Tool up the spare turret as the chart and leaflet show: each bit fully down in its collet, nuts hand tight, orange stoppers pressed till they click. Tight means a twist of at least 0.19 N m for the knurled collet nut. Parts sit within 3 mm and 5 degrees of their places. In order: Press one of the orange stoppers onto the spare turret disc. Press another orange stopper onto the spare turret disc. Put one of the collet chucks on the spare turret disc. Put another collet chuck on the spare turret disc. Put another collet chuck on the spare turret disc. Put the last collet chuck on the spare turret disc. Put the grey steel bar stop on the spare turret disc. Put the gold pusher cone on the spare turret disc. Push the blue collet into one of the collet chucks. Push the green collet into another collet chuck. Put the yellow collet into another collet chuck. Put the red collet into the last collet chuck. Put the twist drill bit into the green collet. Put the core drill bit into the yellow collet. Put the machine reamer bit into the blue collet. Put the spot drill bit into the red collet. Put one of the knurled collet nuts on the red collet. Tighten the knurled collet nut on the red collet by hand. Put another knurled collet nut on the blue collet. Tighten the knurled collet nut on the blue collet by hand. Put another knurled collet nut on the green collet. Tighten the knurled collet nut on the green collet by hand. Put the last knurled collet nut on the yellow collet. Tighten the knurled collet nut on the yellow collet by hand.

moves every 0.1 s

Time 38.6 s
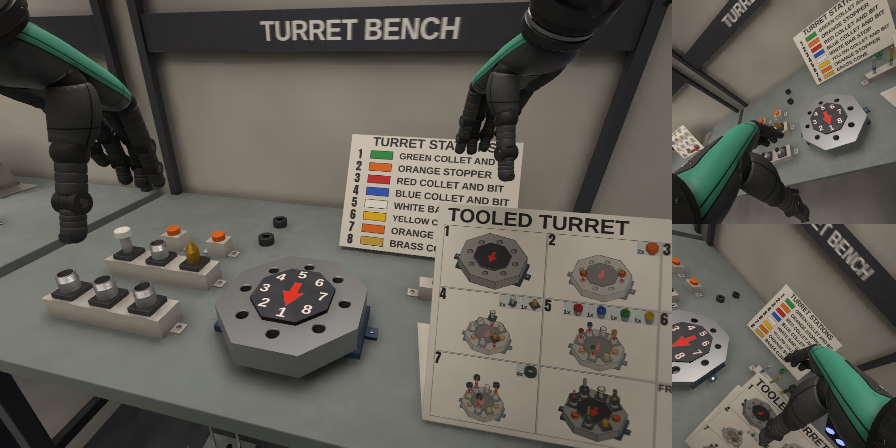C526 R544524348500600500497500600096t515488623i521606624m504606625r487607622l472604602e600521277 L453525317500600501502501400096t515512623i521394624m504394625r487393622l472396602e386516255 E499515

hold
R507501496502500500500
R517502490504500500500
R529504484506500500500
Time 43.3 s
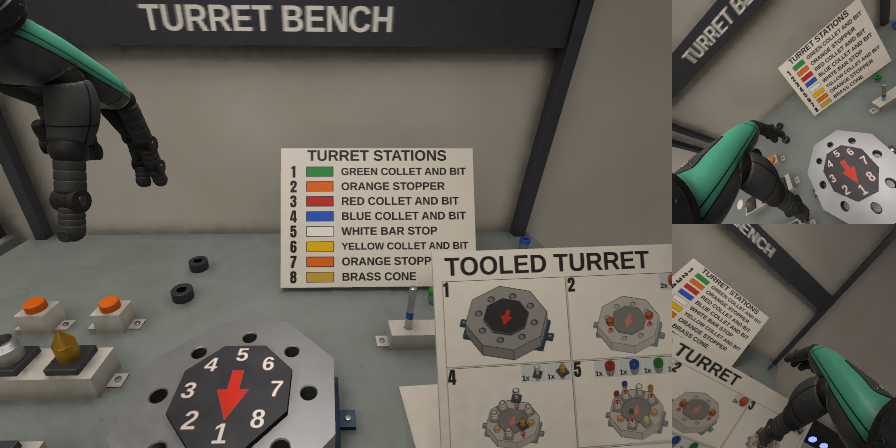C526 R598533320499591542498458591096t515488623i521606624m504606625r487607622l472604602e628538207 L453525317500600500502500400096t515512623i524395624m506394625r490460566l478461560e386515255 E499515

hold
hold
hold
hold
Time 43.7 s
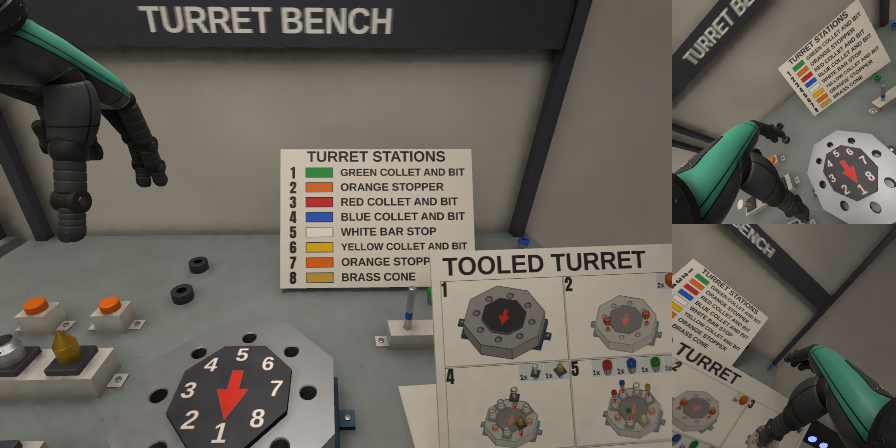C526 R598533321499591542498458591096t515488623i521606624m504606625r487607622l472604602e627538208 L453525317500600501502501400096t515512623i524395624m506394625r490460566l478461560e386515255 E499515

hold
hold
L492508507t500498501i500505501m500502500
L483517515t500493501i500511501m500508500
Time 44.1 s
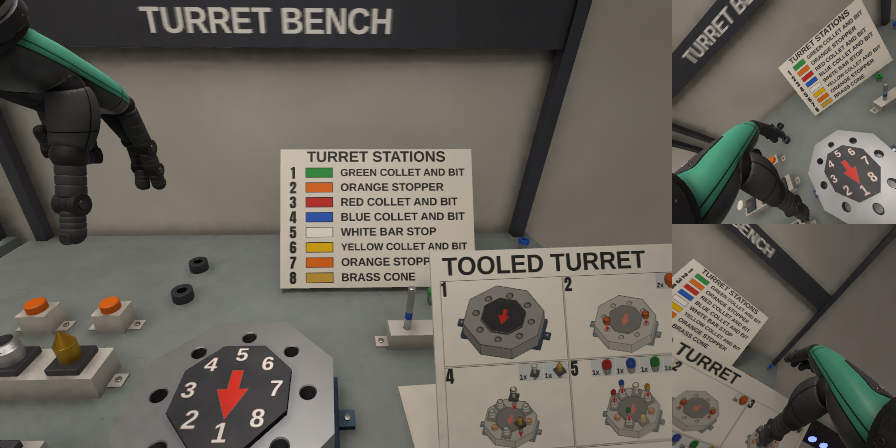C526 R598533321499591542498458591096t515488623i521606624m504606625r487607622l472604602e627538208 L451527319500600501502501400096t515511623i524398625m506395625r490460566l478461560e385516255 E499515

L474526523t500489501i500514501m500512500
L469530527t500488501i500512500m500512500
L467533529t500488500i500511500m500512500
L467533530t500488500i500511500m500512500
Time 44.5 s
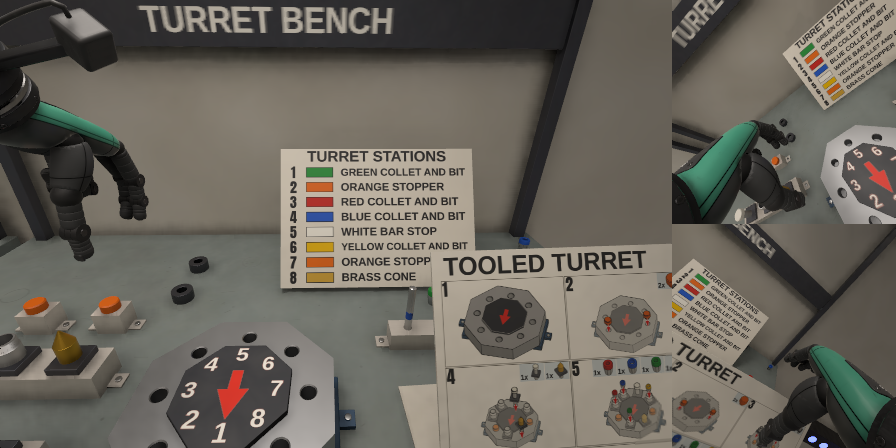C526 R598533321499591542498458591096t515488623i521606624m504606625r487607622l472604602e627538208 L439540330500600500502500400070t515496624i524414626m506410625r490460566l478461560e381524252 E499515

L467533530t500488500i500511500m500512500
L466533530t500488500i500504500m500511500
L466533529t500496500i500504500m500505500
L467534529500499500500t500497500m500504500e498508499
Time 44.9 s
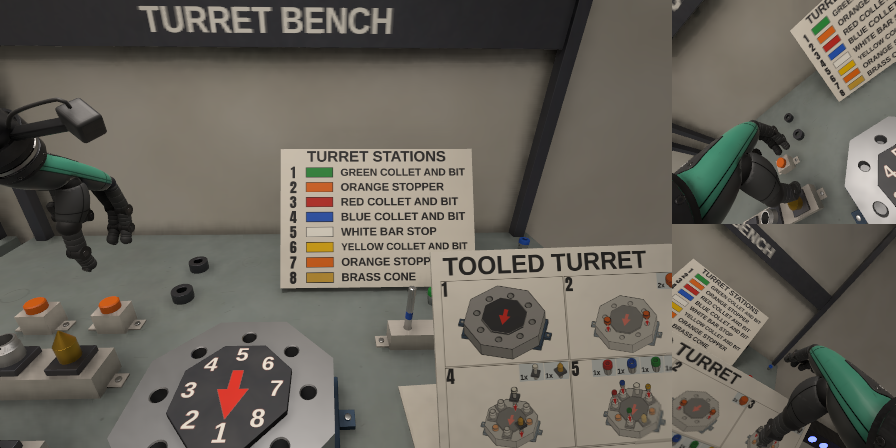C526 R598533321499591542498458591096t515488623i521606624m504606625r487607622l472604602e627538208 L427552342500600500501500400049t515485624i524421626m506422625r490460566l478461560e379530250 E499515

L467533530t500501500i500501500m500501500
L467533530t500492499i500504499m500505499r500500499l501500499
L467534529t500499500i500501500m500501500r500500501l501500500
L468535529t500494499i500504499m500503499r500499500l501500500
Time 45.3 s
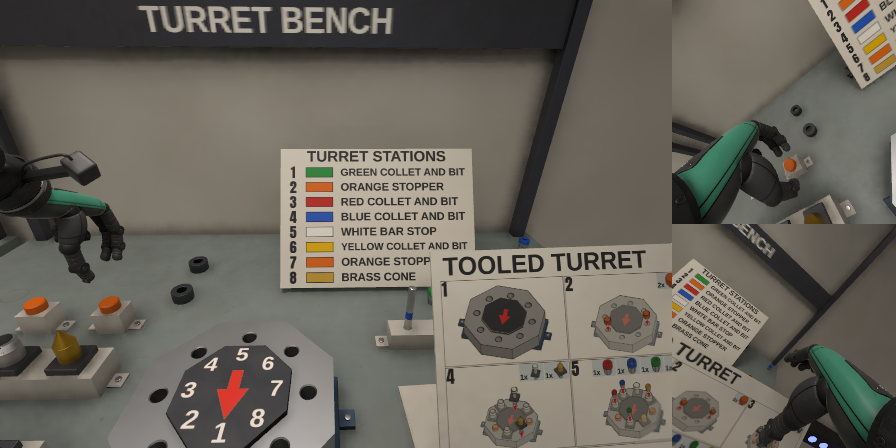C526 R598533321499591542498458591096t515488623i521606624m504606625r487607622l472604602e627538208 L413566354500600500502500400042t515481624i524425625m506425625r490460566l479461559e380533252 E499515

L470535528t500501500i500499500m501499500r500500501
L473535525
L480530519m500498501
L487523512
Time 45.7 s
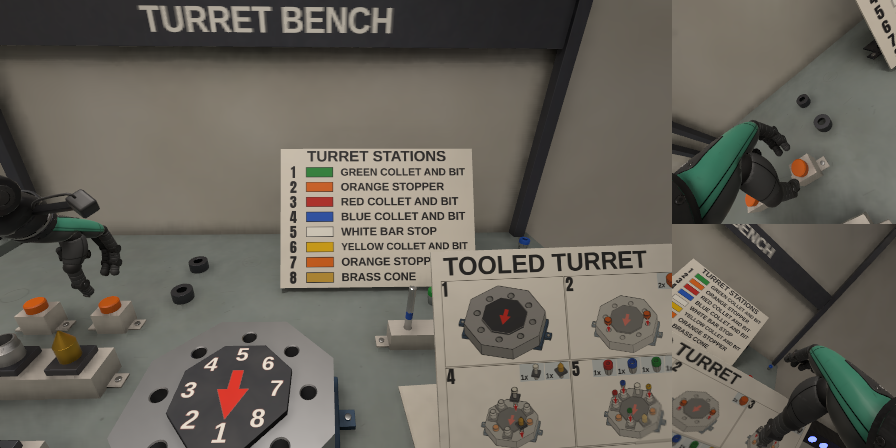C526 R598533320499591542498458591096t515488623i521606624m504606625r487607622l472604602e627538208 L401582365500600500502500400043t515482624i524424625m506424625r490460566l479461560e382537257 E499515

L495512506
hold
hold
hold
hold
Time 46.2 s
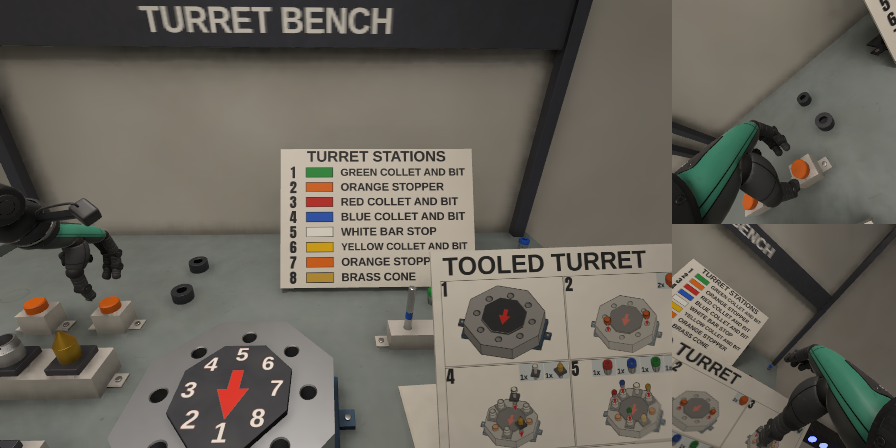C526 R598533321499591542498458591096t515488623i521606624m504606625r487607622l472604602e627538208 L400584366500600500502500400044t515482624i524424625m506423626r490460566l479461560e383539258 E499515

L500508500e500499501
L501516501500501500500e501501502
L501519501
L501515501
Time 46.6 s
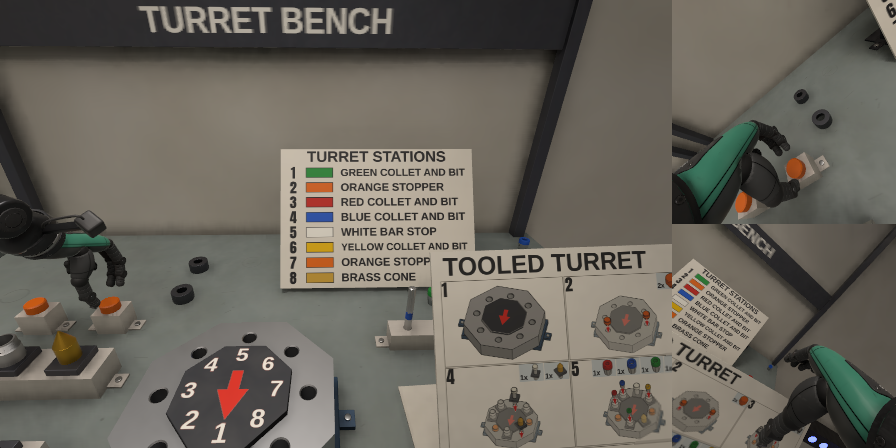C526 R598533321499591542498458591096t515488623i521606624m504606625r487607622l472604602e627538208 L400589366500600500501500400044t515482624i524424625m506423626r490460566l479461560e383539258 E499515

L500515500
L500512500
L500508500
L500502500
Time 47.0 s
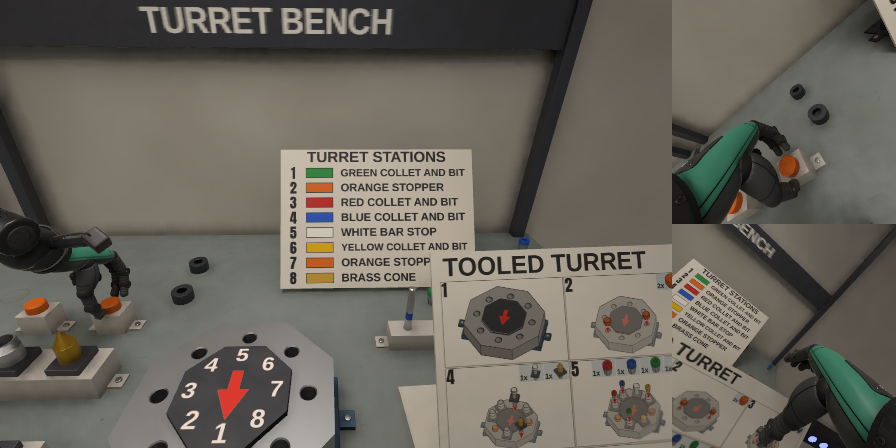C526 R598533321499591542498458591096t515488623i521606624m504606625r487607622l472604602e627538208 L400594366500600500501500400044t515482624i524424625m506423626r490460566l479461560e383541258 E499515

hold
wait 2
Lt500498500i500502500m500503499
Lt500495500i500504500m500505499
Li500504500m500505500
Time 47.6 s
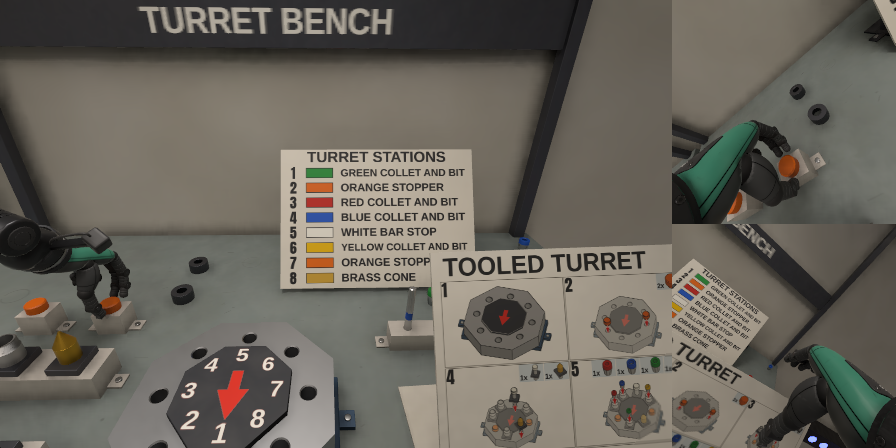C526 R598533321499591542498458591096t515488623i521606624m504606625r487607622l472604602e627538208 L400594366500600500501500400038t515479624i524427625m506427625r490460566l479461560e383541258 E499515

Lt500496500i500504500m500504500
Lt500497500i500504500m500504500
Lt500497500i500504500m500505500
Lt500497500i500504500
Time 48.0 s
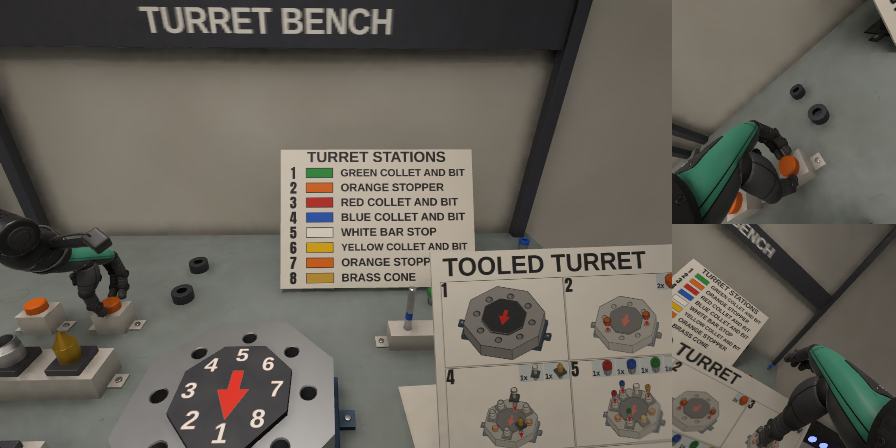C526 R598533321499591542498458591096t515488623i521606624m504606625r487607622l472604602e627538208 L400594366500600500501500400030t515476624i524431625m506431625r490460566l479461560e383541258 E499515

Lt500497500i500504500m500504500
Lt499501500i500504500m500499500
Li500504500
Lt500494499i499501500m500503499r500500499
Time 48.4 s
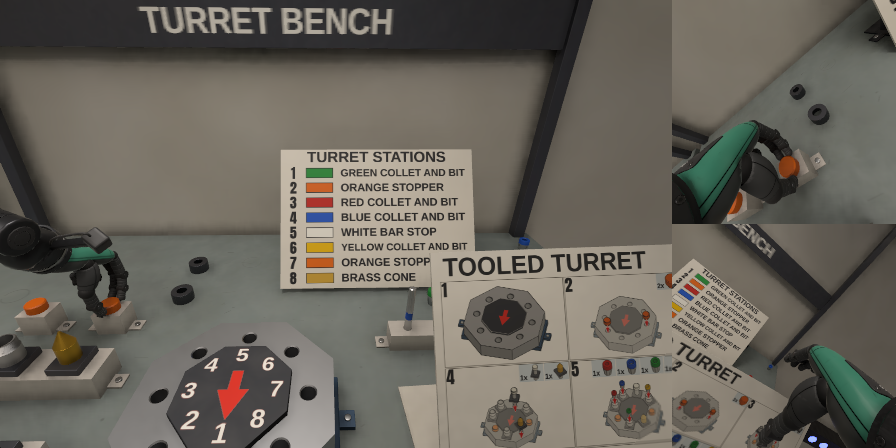C526 R598533321499591542498458591096t515488623i521606624m504606625r487607622l472604602e627538208 L400594366500600500501500400029t515477624i524435625m506432625r490460566l479461560e383541258 E499515

Lt502482495i499505498m500509497r500500497l500500498
L500498500t502481495i499506498
L500489500t502482495i499508497m500509497r500500497l501500497
L500476500500499500500t501482495i499509498m500510497r500500497
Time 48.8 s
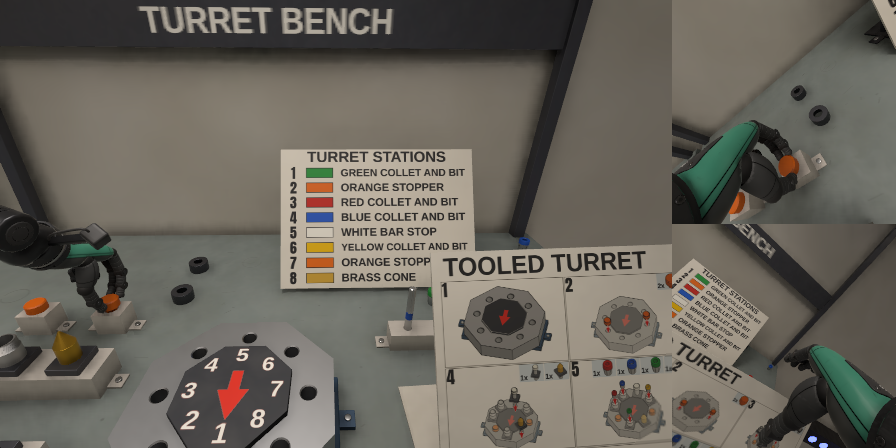C526 R598533321499591542498458591096t515488623i521606624m504606625r487607622l472604602e627538208 L400593366500600500501500400025t516473624i524434625m506433625r490460564l479461558e383541258 E499515

L501462498500497500500t502481495r500500497l501499497
L501454494500495500500t502480494m500511496r500500497
L502449486500493500500t502478494i498510497r500500497l500500498e495483490
L503451476500491500500t502477493i498511496m499512495r500499497l500500498
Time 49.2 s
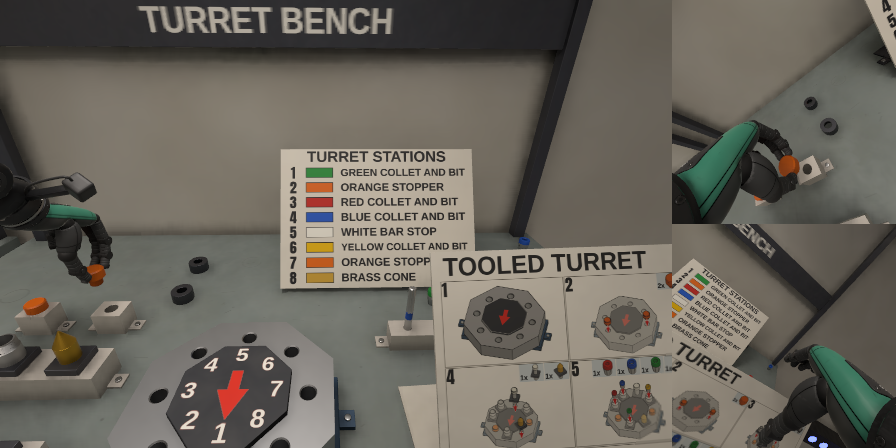C526 R598533321499591542498458591096t515488623i521606624m504606625r487607622l472604602e627538208 L401572362500600501510501400024t516473624i524435625m507433625r490460560l479460554e382535256 E499515

L505460466499487500500t502474492i498512496m499514495l500500498
L507471458499484500500t502474491i498513496m499514494r500499498l500499498
L508483451499482500500
L510492446499483500500r500499498l500499499
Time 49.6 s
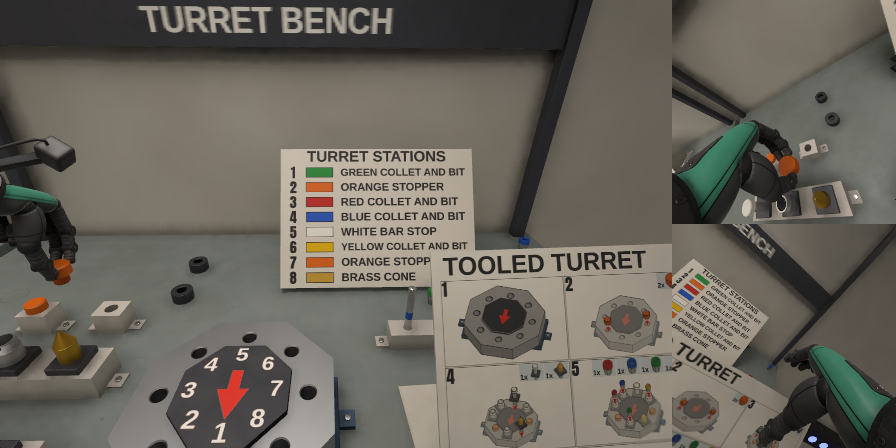C526 R598533321499591542498458591096t515488623i521606624m504606625r487607622l472604602e627538208 L404561344500600501532501405024t516473624i524435625m506434625r490459557l479460552e377533246 E499515

L514497444499483500500
L520499446499483500500
L528500450499483500500r499498499l500499499
L536501455498484500500
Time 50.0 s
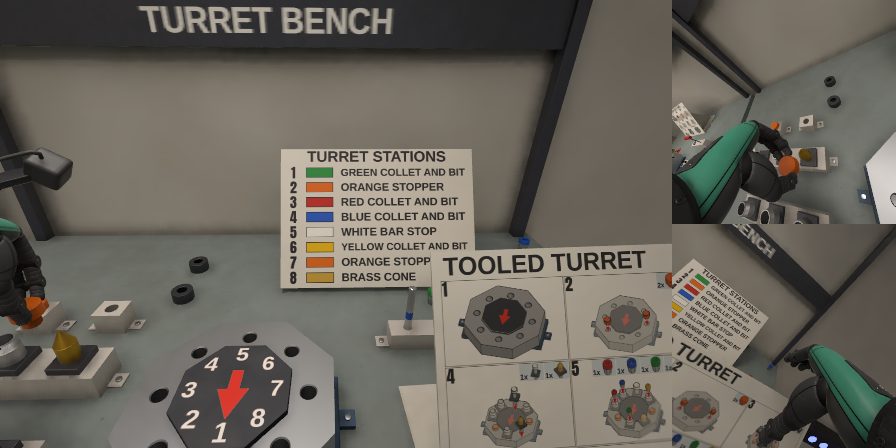C526 R598533321499591542498458591096t515488623i521606624m504606625r487607622l472604602e628538208 L413561323500600502554501416024t516473624i524435625m506434625r490458556l478458551e374535236 E499515

L543500462498484500500e505491516
L549500469498484500500e510485531
L553502475499483500500e517483544
Re500503501 L554506480499483500500e525479549
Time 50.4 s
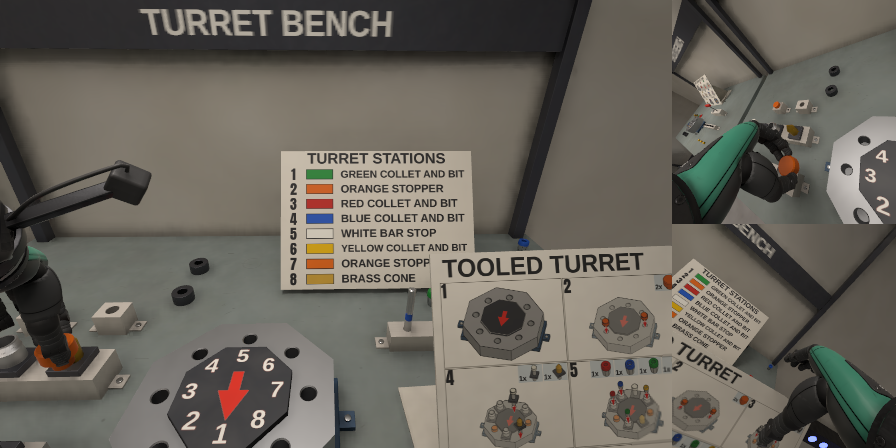C526 R598533321499591542498458591096t515488623i521606624m504606625r487607622l472604602e627538208 L433562310500600501573501431024t516473624i524435625m506434625r490457556l478458551e377530246 E499515

L551512484498483500500e530473547
L545518486498484500500e533468540
L536530487499487500500e531475532
L527539490499491500500e527479524
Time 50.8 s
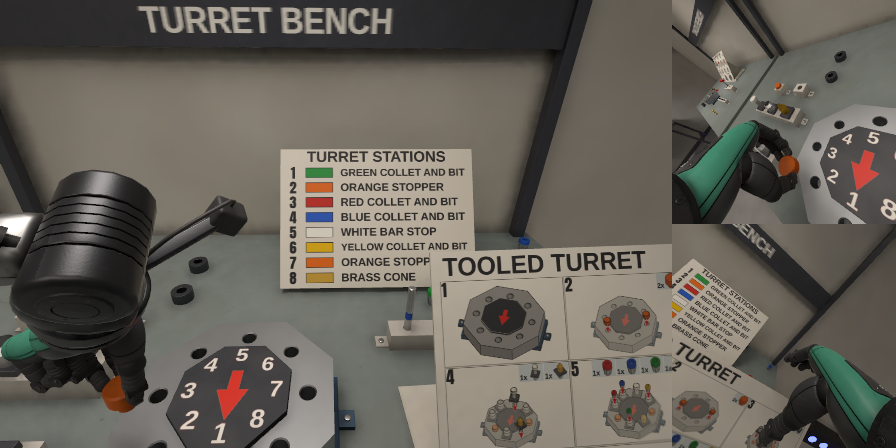C526 R598533321499591542498458591096t515488623i521606624m504606625r487607622l472604602e627538208 L450572304499600501585501448024t516473624i524435625m506434625r490457556l478458551e390519263 E499515

L516537494499494499500e519485515
L506527498500496499500e511490507
L501514499e504496502
hold
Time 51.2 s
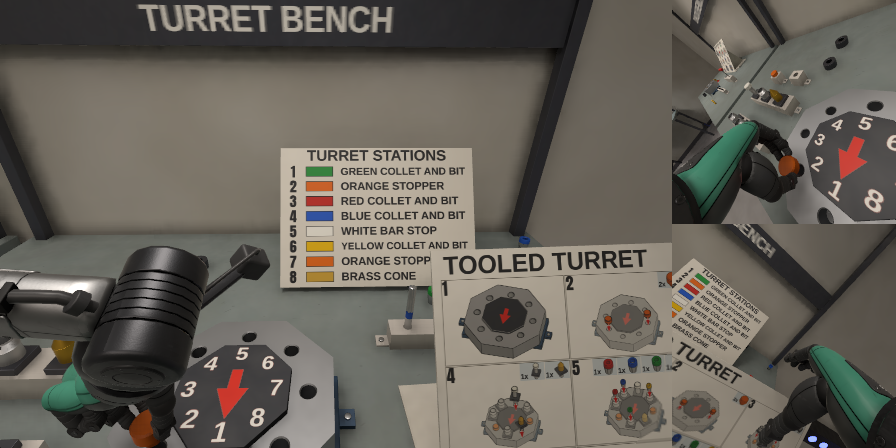C526 R598533320499591542498458591096t515488623i521606624m504606625r487607622l472604602e627538208 L453581303500600500588500452024t516473624i524435625m506434625r490457556l478458551e396514267 E499515

L500499500
hold
hold
L500500500t502469488i498515495m500516493
L500502500t503463483i498518493m500519491
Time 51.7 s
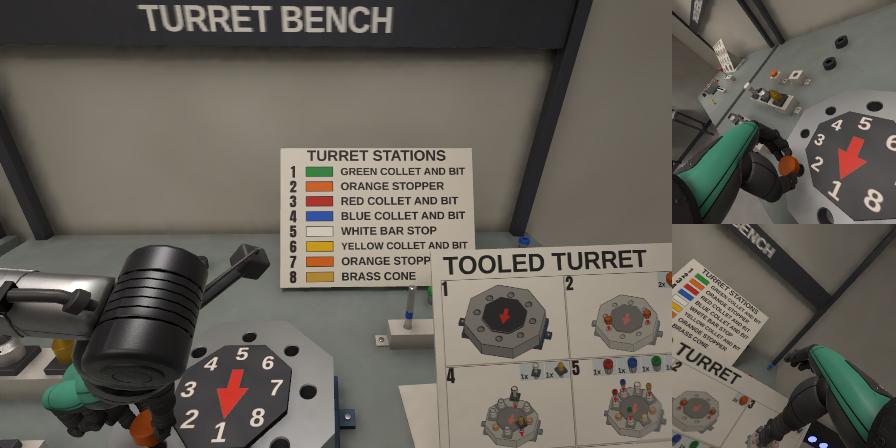C526 R598533320499591542498458591096t515488623i521606624m504606625r487607622l472604602e627538208 L453581303500600500588500452024t516473624i524435625m506434625r490457556l478458551e396514267 E499515

L499505499t504462483i497519493m499520491
L499506499t504461482i497520492m499522490
L499506499t504461482i496520493
L499505500
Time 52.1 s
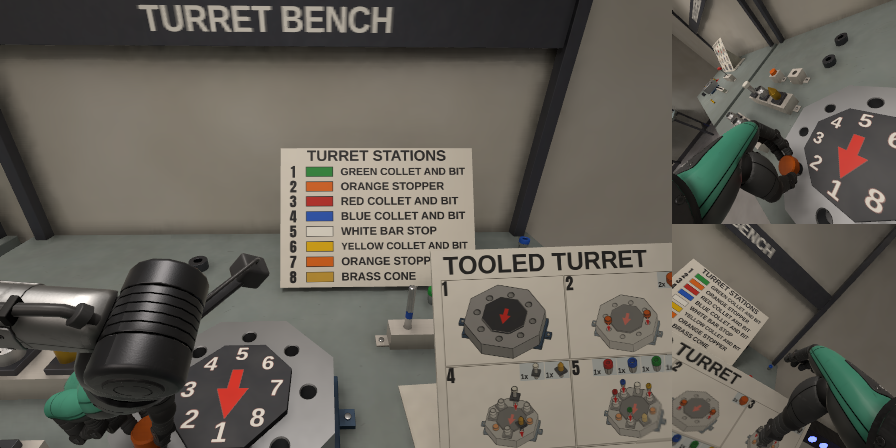C526 R598533320499591542498458591096t515488623i521606624m504606625r487607622l472604602e627538208 L452583303500600500588500452023t515472624i525436625m507434625r490457556l478458551e395515267 E499515

L500505500
L500505500
L500506500
L500506499
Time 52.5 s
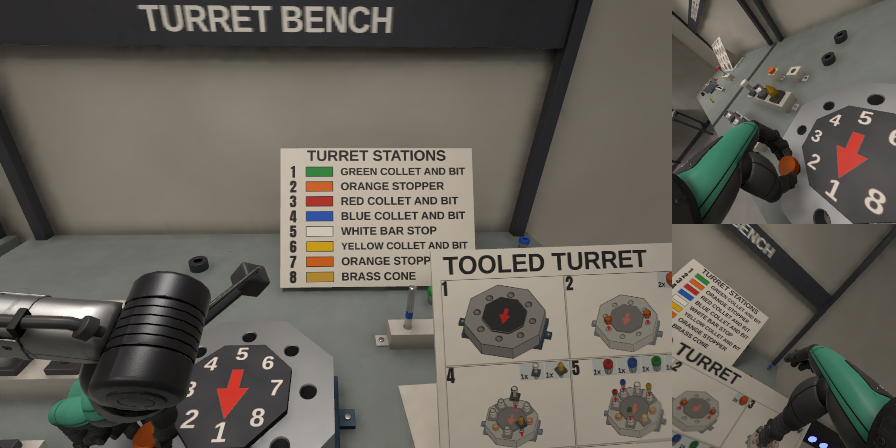C526 R598533320499591542498458591096t515488623i521606624m504606625r487607622l472604602e627538208 L452586303500600500588500452023t515473624i524435625m507434625r490457556l478458551e395516268 E499515

L500505499
L500505500
L500507500
L500506500
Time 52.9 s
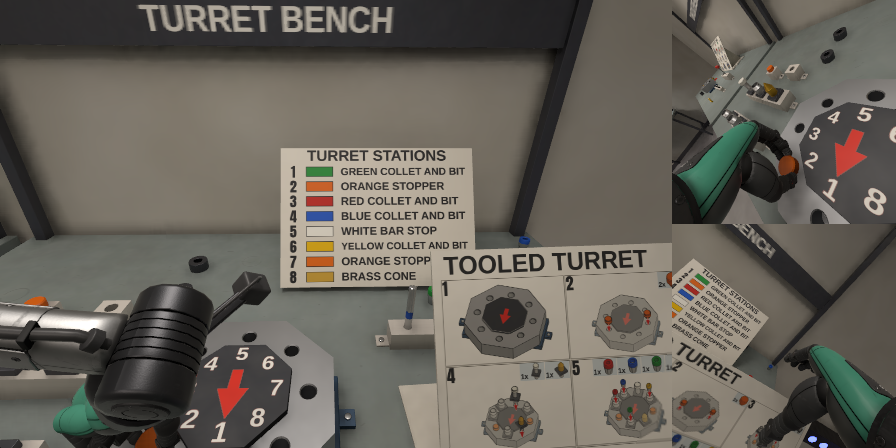C526 R598533320499591542498458591096t515488623i521606624m504606625r487607622l472604602e627538208 L452588303500600500588500452023t515473624i524435625m507434625r490457556l478458551e396517268 E499515

L500506500
L500506499
L500507499
L500510499
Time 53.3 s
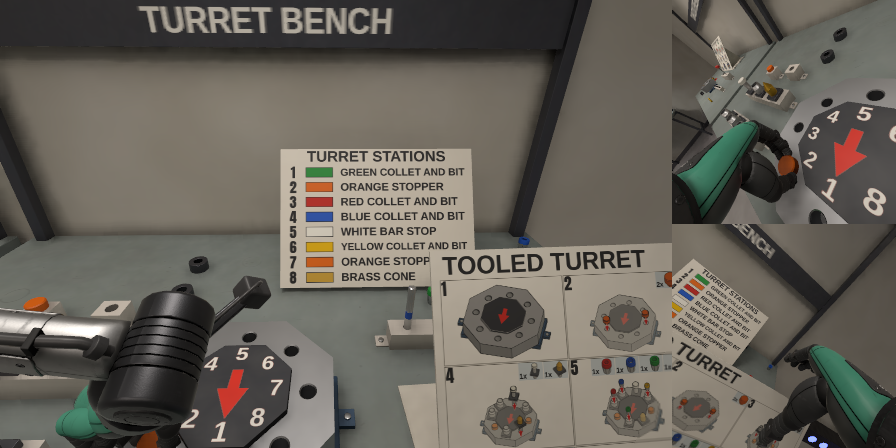C526 R598533321499591542498458591096t515488623i521606624m504606625r487607622l472604602e627538208 L452589304500600501588501452023t515472624i523435625m507434625r490457556l478458551e396518269 E499515

L500512499
L500514499
hold
L500511499499500499500
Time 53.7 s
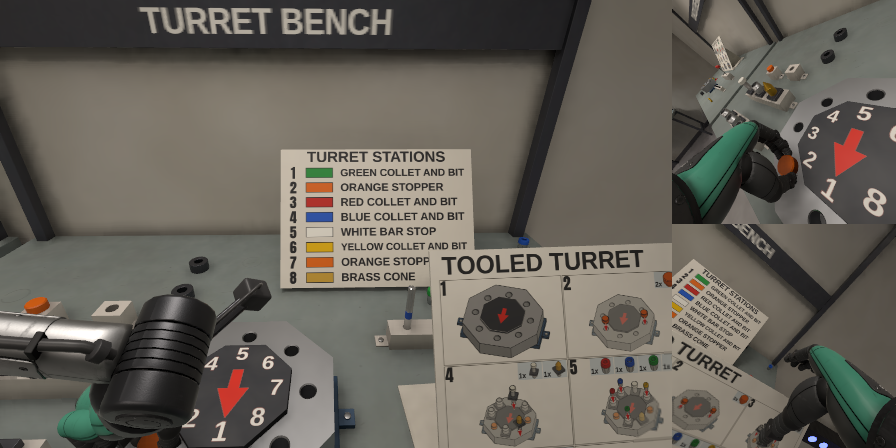C526 R598533321499591542498458591096t515488623i521606624m504606625r487607622l472604602e627538208 L452590304500600502588501452023t515472624i523435625m507433625r490457556l478458551e396518270 E499515

L500508499
L500506499
L500504499
L500501499
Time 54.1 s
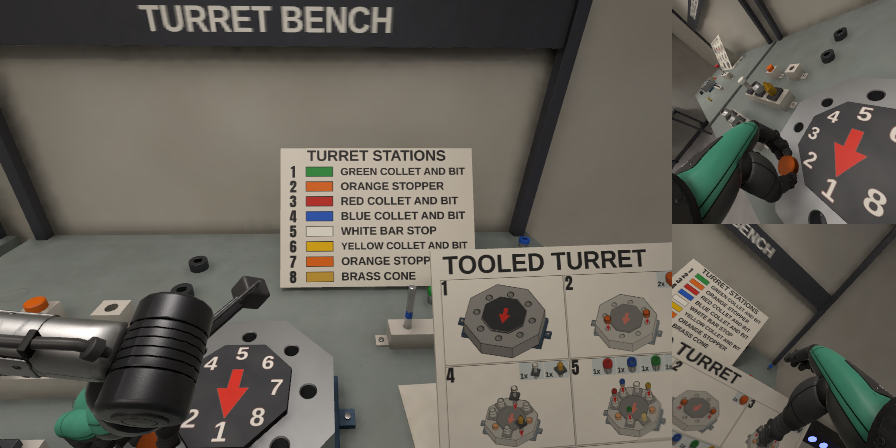C526 R598533320499591542498458591096t515488623i521606624m504606625r487607622l472604602e627538208 L452589303500600501588500452023t515472624i523435625m507433625r490457556l478458551e395518269 E499515

L500499499
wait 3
Lt502478493i499511497m499511496
Lt499500500i500501500m500501500
Lt500501500i500499500m500499500
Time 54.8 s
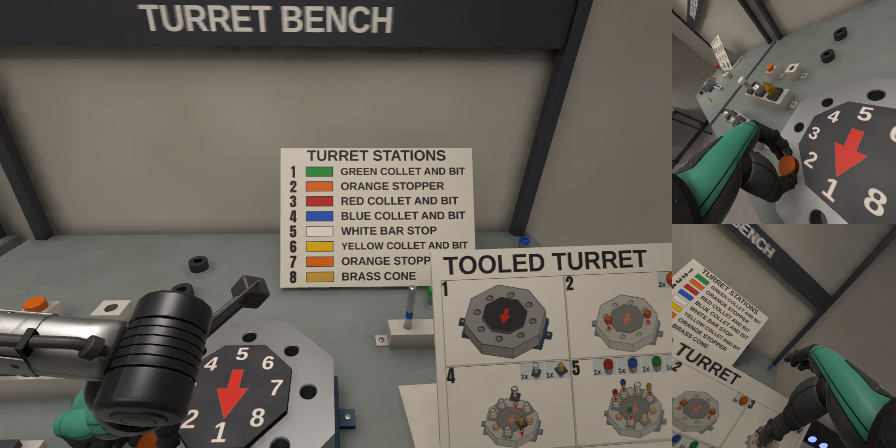C526 R598533320499591542498458591096t515488623i521606624m504606625r487607622l472604602e627538208 L452589303500600501588500452026t515474624i524434626m507432625r490457556l478458551e395518269 E499515

Lt500501500i499498500m500499500
Lt500501500i499498500m500498500
Lt500502500i499498500m500498500
L500500500t500509500i500492500m500492500r500501504l500501503
Li500489500m499491500
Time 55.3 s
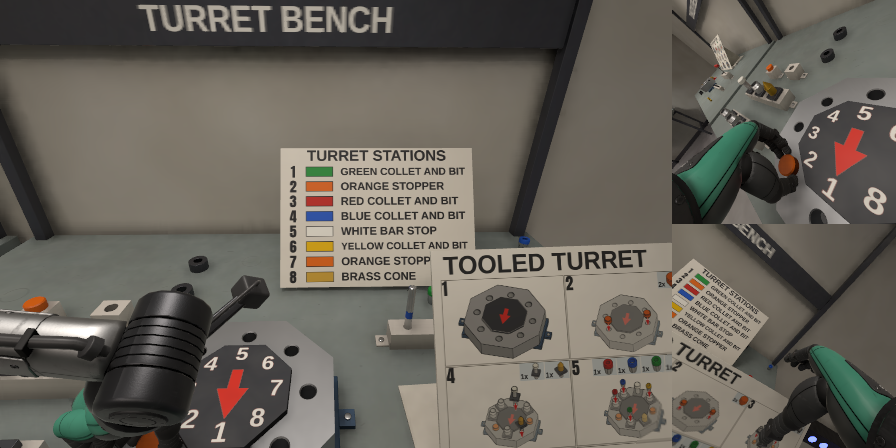C526 R598533320499591542498458591096t515488623i521606624m504606625r487607622l472604602e627538208 L452589303501600501588500452033t515477624i523430626m507428625r490457556l478458551e395518269 E499515

Lt500506500i500492500m499494500r500502507l501502506
Li500498500m499499500r500500504l500501503
Lr500499504l500500503
Lr500500502l500500502
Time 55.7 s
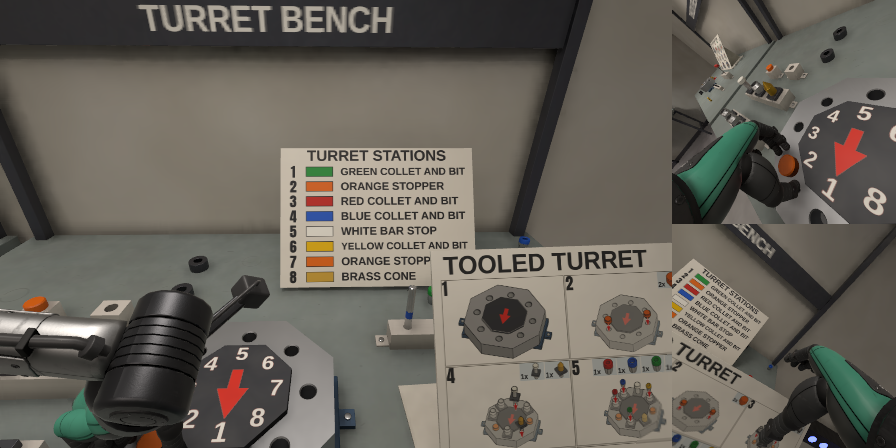C526 R598533320499591542498458591096t515488623i521606624m504606625r487607622l472604602e627538208 L452589303501600501588500452046t515483624i523423626m506423626r490458563l478460556e395518269 E499515

L497493502r500500502e499494496
L491480506500501500500
L482472513500504500500r500501501l501500501
L473473520500508500500r500501501
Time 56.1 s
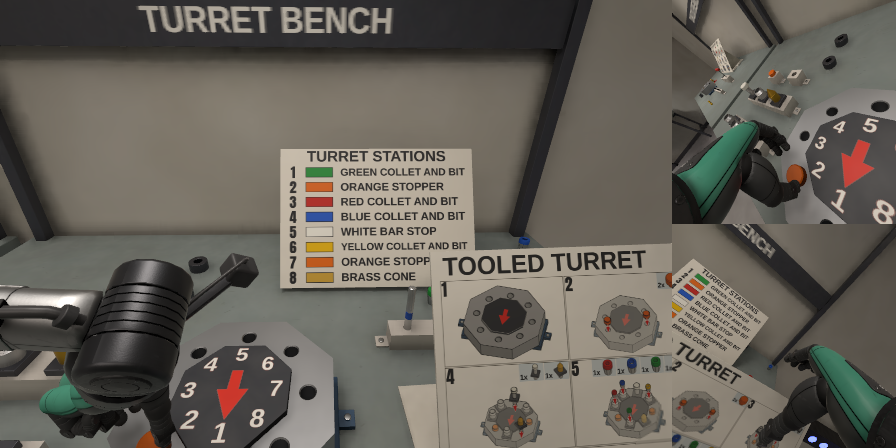C526 R598533321499591542498458591096t515488623i521606624m504606625r487607622l472604602e627538208 L449583306501600501586500450045t515483624i523423626m506423626r490459565l478460558e392516264 E499515

L465476525500512500500
L462478527500516500500t500499500r500501501l500501501
L460479528500517500500
L458480530500517500500e481513469
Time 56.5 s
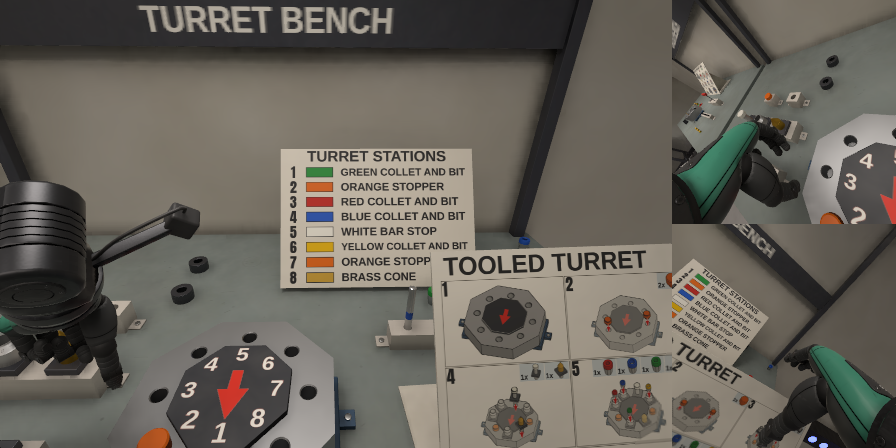C526 R598533321499591542498458591096t515488623i521606624m504606625r487607622l472604602e627538208 L434573317501600500574499433045t515483624i523423626m506423626r490460566l478461559e381521250 E499515

L456482532501516500500e485510472
L455485533501516500500
L454489533501516500500
L453494534501516500500
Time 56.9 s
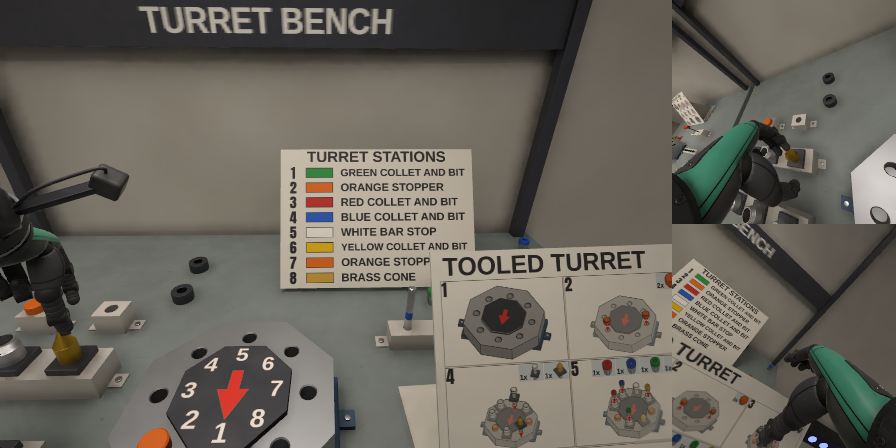C526 R598533321499591542498458591096t515488623i521606624m504606625r487607622l472604602e627538208 L415566331501600499557499418045t515483624i523423626m506423626r490460566l478461560e376525241 E499515

L453500534501516500500
L454505534501516500500
L454509533501515500500
L455514533501515500500
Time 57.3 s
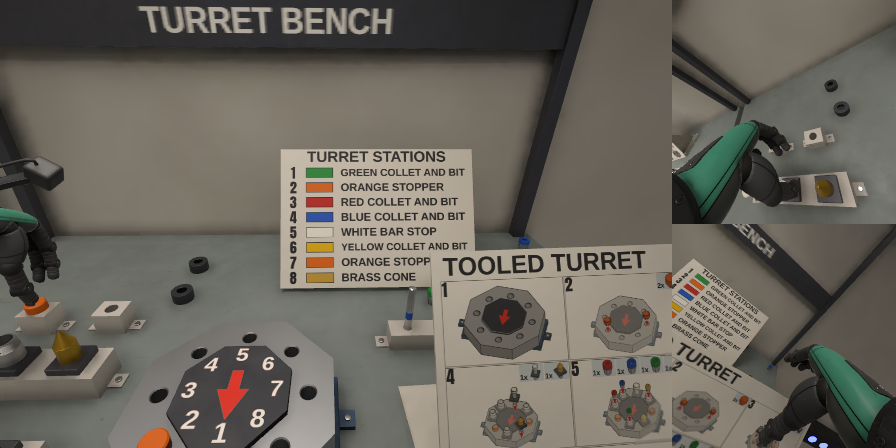C526 R598533321499591542498458591096t515488623i521606624m504606625r487607622l472604602e627538208 L395568345501600499537499407045t515483624i523423626m506423626r490460566l478461560e376528241 E499515

L457517532501516500500e505500513
L459519531501518500500e507499518
L461520529501518500500
L463521527502515500500
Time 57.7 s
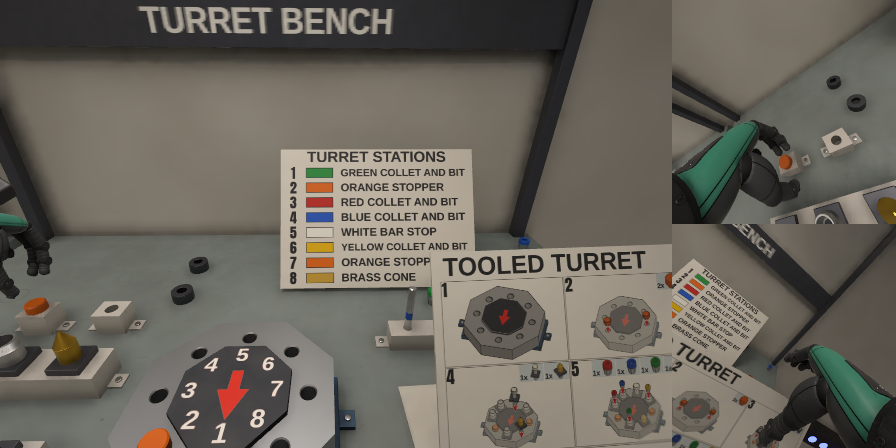C526 R598533321499591542498458591096t515488623i521606624m504606625r487607622l472604602e627538208 L378575357501600498513498401045t515483624i523423626m506423626r490460566l478461560e379528249 E499515

L470522523502510500500
L479522517501506501500
L488517511
L496508505
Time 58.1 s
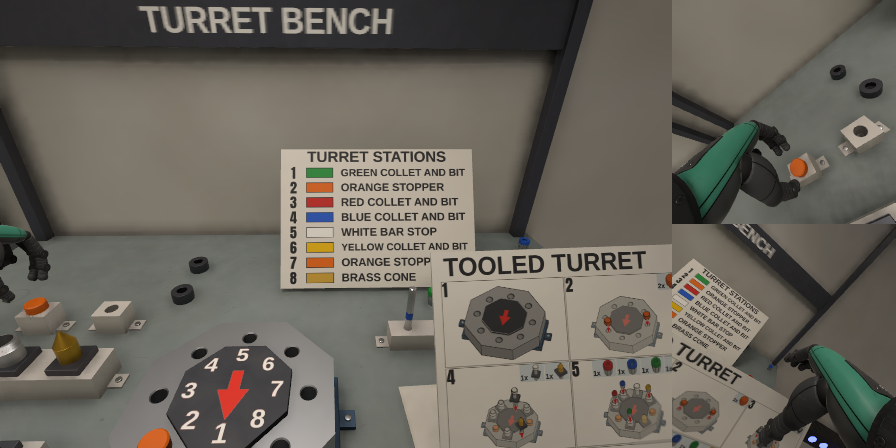C526 R598533321499591542498458591096t515488623i521606624m504606625r487607622l472604602e627538208 L368583364500600499502499400045t515483624i523423626m506423626r490460566l478461560e383532258 E499515

L500502501
hold
hold
hold
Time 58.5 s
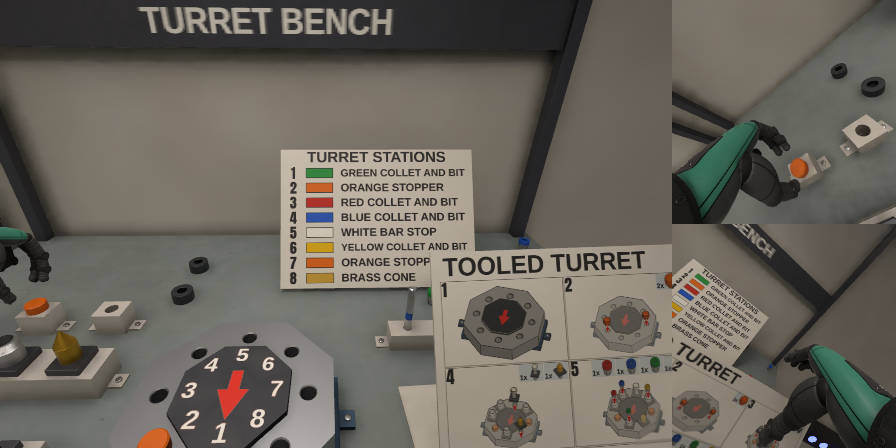C526 R598533321499591542498458591096t515488623i521606624m504606625r487607622l472604602e627538208 L367584365500600500502500400045t515483624i523423626m506423626r490460566l478461560e383532258 E499515

L500511501
L499521501
L499525501
L499520501
